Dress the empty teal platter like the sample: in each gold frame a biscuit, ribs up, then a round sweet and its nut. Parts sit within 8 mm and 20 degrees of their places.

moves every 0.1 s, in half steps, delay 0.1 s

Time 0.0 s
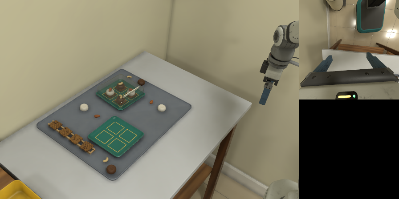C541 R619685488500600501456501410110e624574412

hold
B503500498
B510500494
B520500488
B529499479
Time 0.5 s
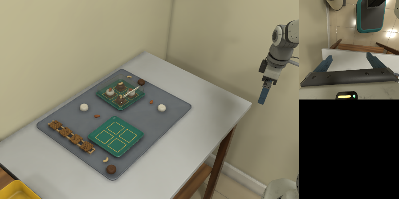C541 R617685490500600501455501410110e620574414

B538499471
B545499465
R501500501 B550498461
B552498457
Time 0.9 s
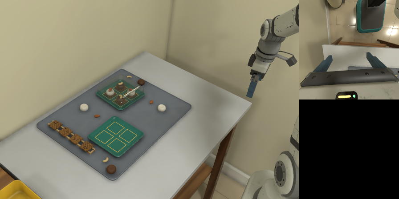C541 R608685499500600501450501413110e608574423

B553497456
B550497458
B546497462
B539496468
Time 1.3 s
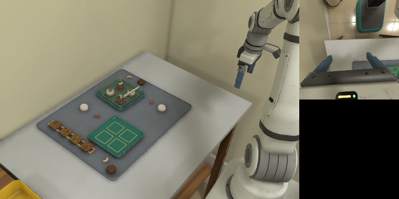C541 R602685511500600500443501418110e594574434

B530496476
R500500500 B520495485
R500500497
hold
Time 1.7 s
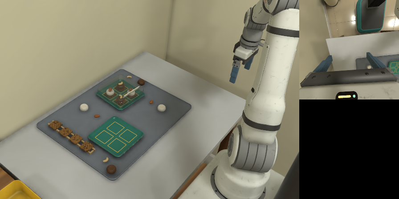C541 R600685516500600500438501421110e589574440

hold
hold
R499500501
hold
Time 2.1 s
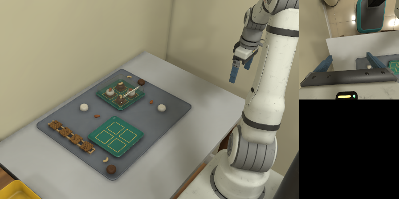C541 R600685515500600501438501421110e589574440

hold
hold
hold
R483502495500500500460 B500500500
R462506488499500501460
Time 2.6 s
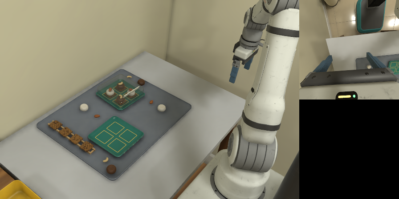C541 R601685515500600501438501421110e589574439

R436510480499500501460
R417514473499500499460
R402516466500500500460
R392518465500498500461
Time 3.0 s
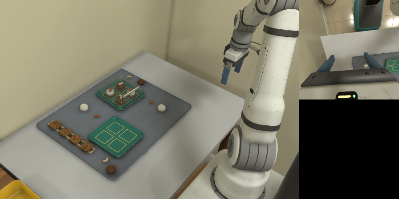C541 R587688511501600500438500421086e584573437

R388520464
R388522464
R388520464
R388520464
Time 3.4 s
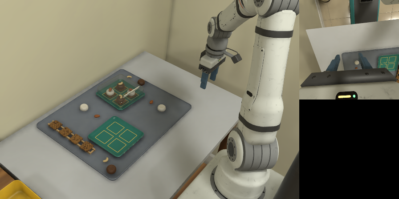C541 R564692504501600500439500421051e577572435

R386522465
R385522464
R386522463
R388520464
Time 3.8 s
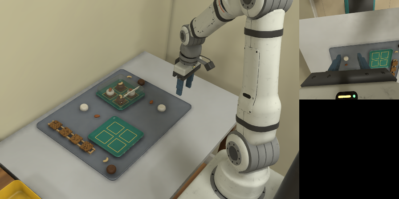C541 R541696497501600500439501421052e569574436

R388522464499498501500
R385522467
R386522465
R386522465
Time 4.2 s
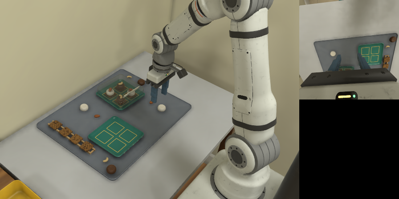C541 R519700489501600500439500420052e558577438

R386522465
R386524465501498501500
R386524465
R386524465
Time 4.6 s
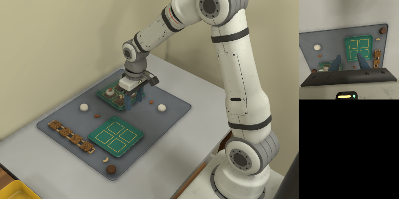C541 R496705482501600500440501420052e544582439

R386524465
R386526465
R386526465
R389528465
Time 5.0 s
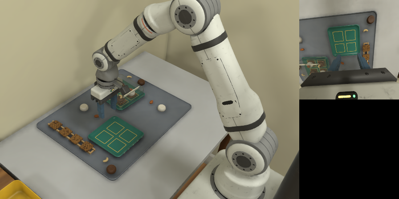C541 R473710475501600500440501420052e530590439

R402528469
R417528473
R445524483
R467522491499498501500
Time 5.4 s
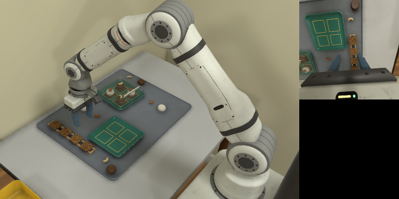C541 R454715469501600500440501420052e518599437

R487516499
R497508500
R500502500
hold
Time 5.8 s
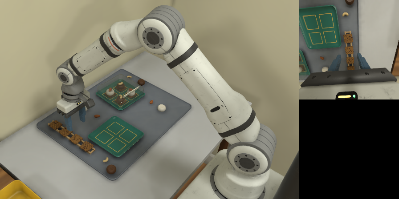C541 R452718468500600500441500419052e517601438

hold
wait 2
R494510506
R487522510500498500500
R489534509
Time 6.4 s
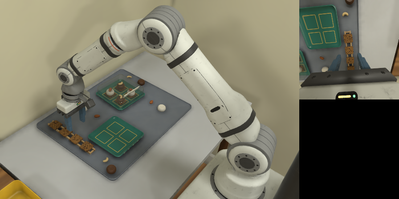C541 R451719469500600500441500419052e515603439

R494540503
R500556500
R500572500
R501568499
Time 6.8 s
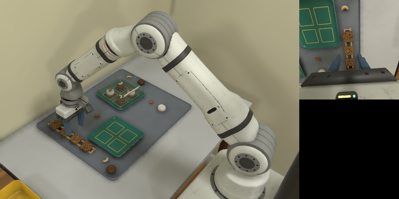C541 R450729469500600500442500419052e511609441

R501548499
R501524499
R500512500
hold
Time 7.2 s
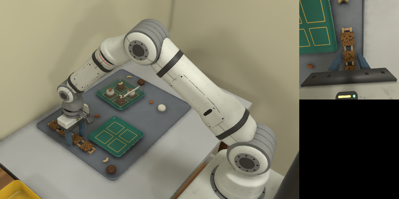C541 R450738469500600500442500419052e508613442

hold
R500500500500500500485
hold
hold
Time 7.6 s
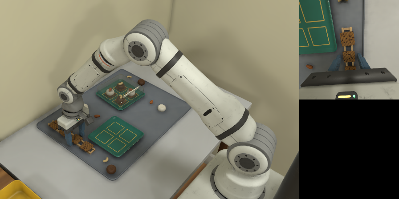C541 R449739469500600500442500419047e508613442

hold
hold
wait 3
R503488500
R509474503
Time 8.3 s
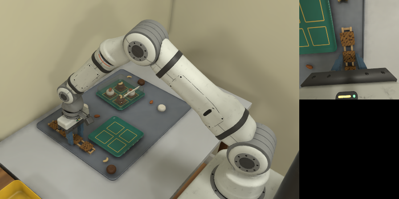C541 R450738469500600500442500419039e508613442

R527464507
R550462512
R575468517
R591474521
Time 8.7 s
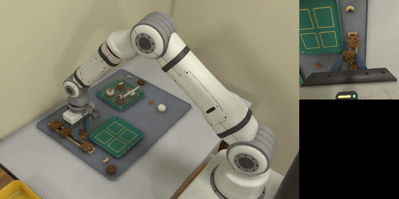C541 R459731472500600500442500419040e515605442

R594488521501502499500
R580498518
R553512512
R527518507
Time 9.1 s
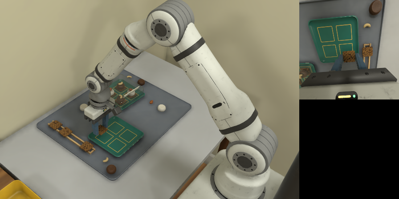C541 R474730475500600500441500419039e523599445

R510516501
R501508501
R500502500
hold
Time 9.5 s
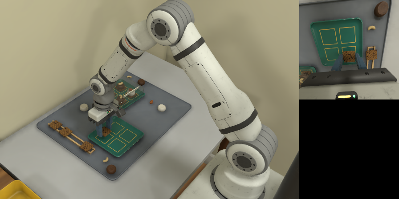C541 R476733476500600500441500419039e522600446

R500500500
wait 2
R500512500
R499524499
R499530499
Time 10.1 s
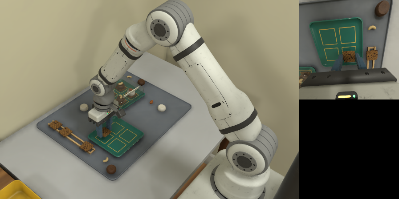C541 R475735476500600500441500419039e521601446

R499526499
R500518500
R500510500500500500509
hold
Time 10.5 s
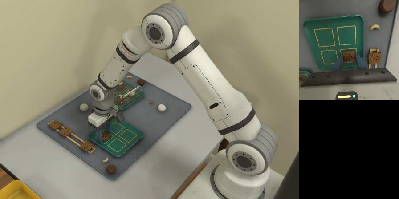C541 R475739475500600500441500419039e519604448

R500500500
hold
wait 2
R500488500
R494476500
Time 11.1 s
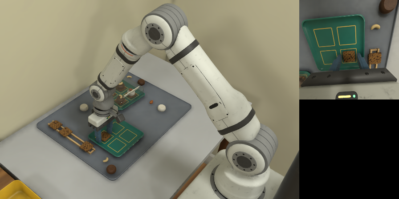C541 R475739475501600500441500419048e519604447

R476464502
R452460504499502501503
R424464504500504500500
R407470505500504500500
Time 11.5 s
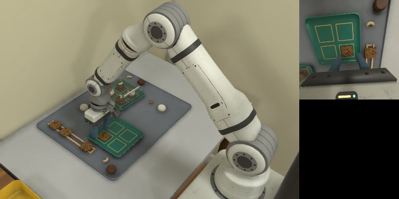C541 R469732476500600500440500420051e519603445

R395476505500506500500
R394480506
R404490505500504500500
R418498504501504501500
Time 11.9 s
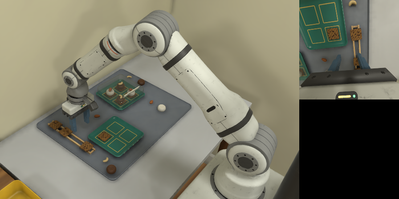C541 R448727477500600500438500422051e510611444

R446510504
R473516502
R492514500
R497508500
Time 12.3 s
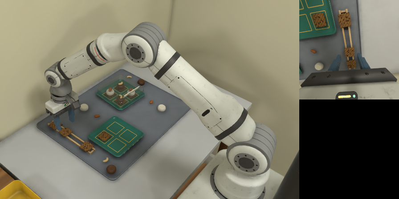C541 R439729478500600500436500423051e506617444

hold
hold
hold
R500516500
R503530500
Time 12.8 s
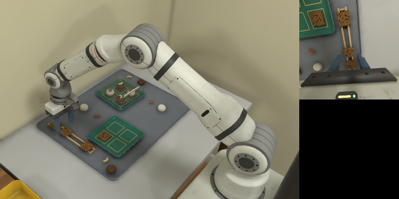C541 R438730478500600501436500423051e506618445

R503538500
R500534500
R500522500
R500512500
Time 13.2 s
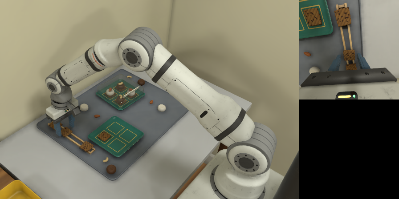C541 R438737478500600500436500423051e504622446

R500504500
hold
hold
R500498500500500500485
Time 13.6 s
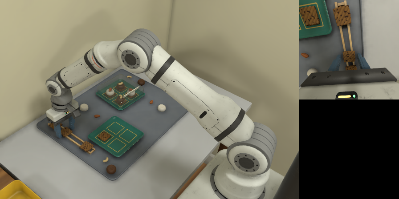C541 R438738478500600501436500423051e504622446

hold
hold
hold
hold
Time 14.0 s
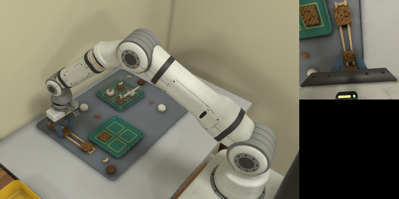C541 R438738478500600500436500423039e504622446

hold
R507486501
R517474503
R544466509
R574470516499498499500
R599476524499496499500
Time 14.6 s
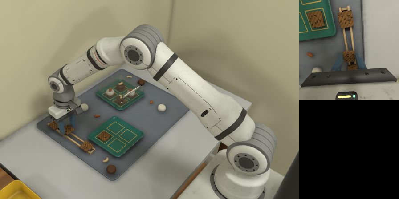C541 R444733479500600501436500423039e509614446

R611482526500496500500
R616488526500496500500
R615492525500496500500
R611500523499496499500
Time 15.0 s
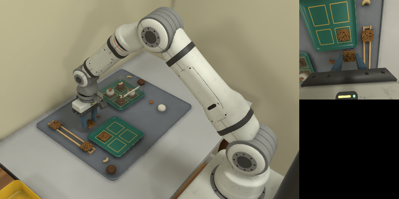C541 R466730484500600500439500421039e521603450

R599506521499496499500
R571514516
R541518509501498499500
R516516504
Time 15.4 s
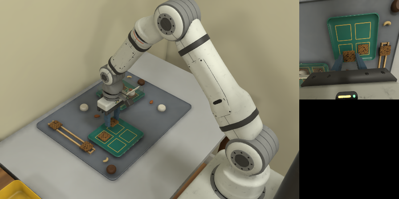C541 R484732488500600499440499420039e527600453

R504510501
hold
hold
R500500500
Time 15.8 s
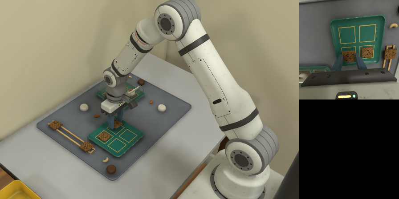C541 R485734488500600500441500419039e527600453

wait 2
R500510500
R500520500
R500524500
R500520500
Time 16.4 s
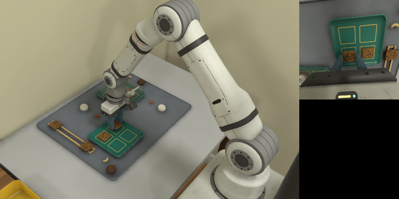C541 R485737488500600500441500419039e526602455

R500514500
R500508500500500500509
hold
hold
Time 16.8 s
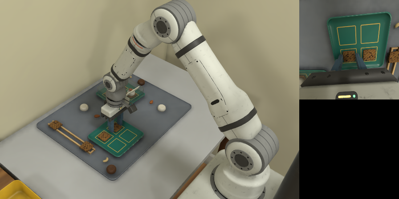C541 R485739488500600500441500419039e525604455

hold
hold
hold
R497486500
R489472500
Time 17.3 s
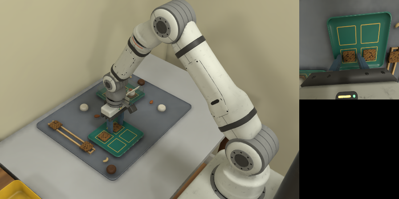C541 R485739488500600500441500419048e525603455

R460462498
R429464496500500500503
R402470495
R391476495
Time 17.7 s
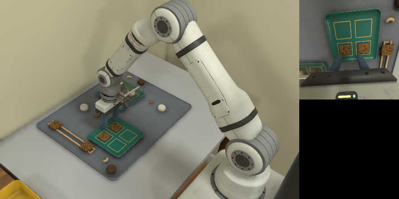C541 R475732488500600500441500419051e522603452

R385480495
R383484495
R383486495
R385490495
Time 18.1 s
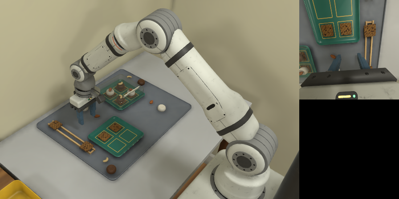C541 R452728487501600500441500419051e512613449

R391494495
R401502496
R428510497
R458516498
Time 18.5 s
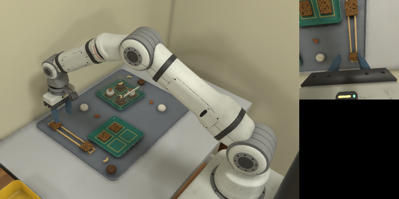C541 R431727486501600500441500419051e503627448

R483514500
R494508500
R500504500
hold
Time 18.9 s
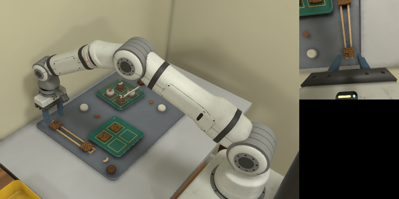C541 R427730486500600500441500419051e501630448

hold
hold
R501514501500496500500
R501530501500492500500
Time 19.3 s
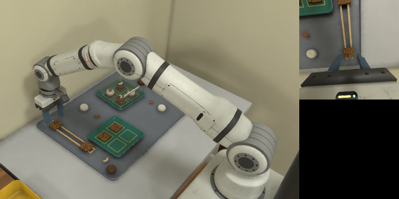C541 R427731486500600500441500419051e501631448

R503538500
R500532500
R501522499
R500514500
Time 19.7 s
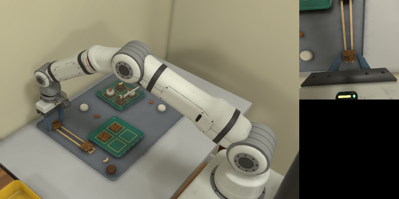C541 R427737486500600500444500417051e500634449

hold
hold
R500498500500500500485
hold
hold
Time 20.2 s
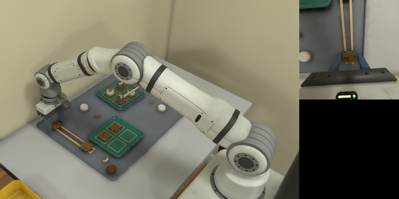C541 R427738486500600500444500417051e500635449

hold
hold
hold
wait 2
R504488499
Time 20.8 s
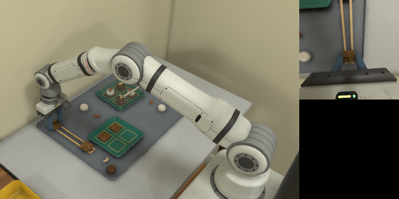C541 R427738486500600500444500417039e500635449

R513478496
R534470488
R558474481
R583476474500502500500
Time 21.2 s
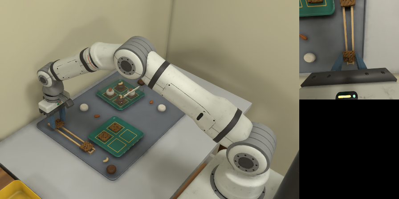C541 R433734484500600500444500417039e503626448

R600482468
R607486464500502500500
R608490463500502500500
R610492464
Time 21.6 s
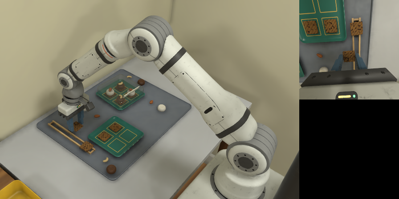C541 R454731477500600500442500418039e513608445

R610494464499502499500
R610496464499502499500
R607500464
R597504468500502500500
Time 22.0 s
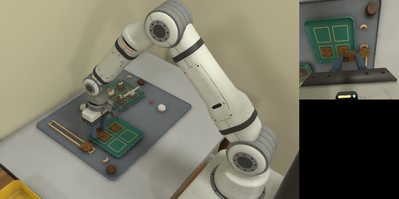C541 R476730470500600500442500419039e523597442

R582508473
R553514482
R530518490
R511514497
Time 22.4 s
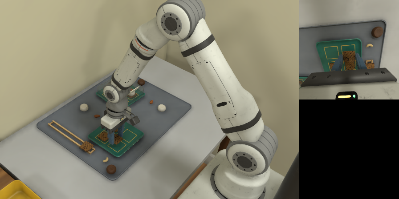C541 R488733466499600500441500419039e527593442

R503508500
hold
R500502500
hold
